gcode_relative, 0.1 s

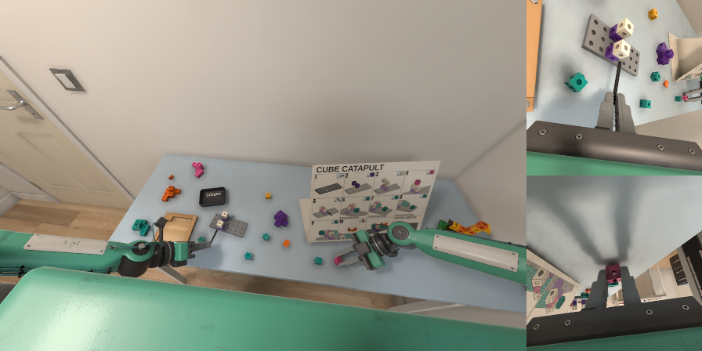R 353 -234 802, -20 68 -70, -96 -29 -1, 19. L 342 230 832, 48 -60 -65, -15 -78 61, 4. Base. Head 6 50. Camera 130 8 1486, 64 7 -77, 11 -99 0

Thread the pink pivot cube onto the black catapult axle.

T1 G91 G1 X0.1 Y0.1 Z-2.0 A0.0 B0.0 C0.0 S0.0
T2 G91 G1 X0.0 Y0.0 Z0.0 A0.0 B0.0 C0.0 S0.3
